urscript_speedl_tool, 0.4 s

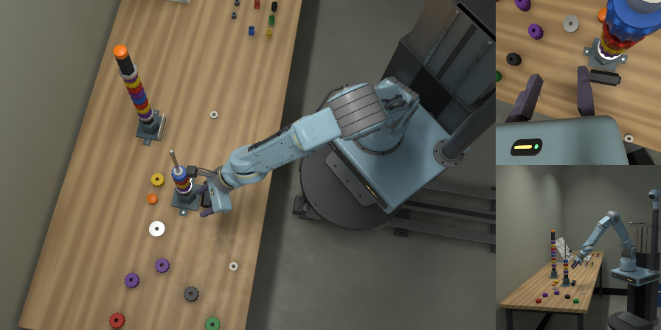R -113 1325 401, -65 74 -16, -22 2 98, 52. Base. Camera 2211, 1 94 34, 100 -1 0

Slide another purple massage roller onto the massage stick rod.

speedl(in_tool([0.017, -0.123, 0.209, 0.28, 0.10, -0.30]), a=5)
rq_move(72)
set_base([0.000, 0.000, 0.000])
